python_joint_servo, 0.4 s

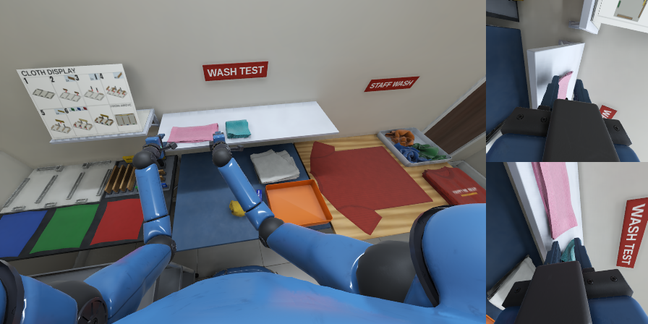R joints -30 25 88 -29 -50 -61, 713 50 1200, 93 10 -36, 36 4 93, 29. L joints 13 19 99 12 -52 76, 722 325 1202, 92 4 -39, 39 -2 92, 32. Torso joints 842. Base. Head -6 52. Camera 104 -8 1761, 61 -7 -79, -11 -99 0
right.servo_j([-0.521, 0.430, 1.541, -0.515, -0.875, -1.063])
right.gripper.move(0.029)
left.servo_j([0.227, 0.323, 1.733, 0.217, -0.905, 1.328])
left.gripper.move(0.032)
torso.move(0.842)
base.move(0.000, 0.000, 0.000)
head.move(-0.106, 0.906)

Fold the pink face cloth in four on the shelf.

right.servo_j([-0.548, 0.319, 1.688, -0.535, -0.857, -1.064])
right.gripper.move(0.035)
left.servo_j([0.224, 0.331, 1.877, 0.176, -1.172, 1.182])
left.gripper.move(0.045)
head.move(-0.105, 0.908)
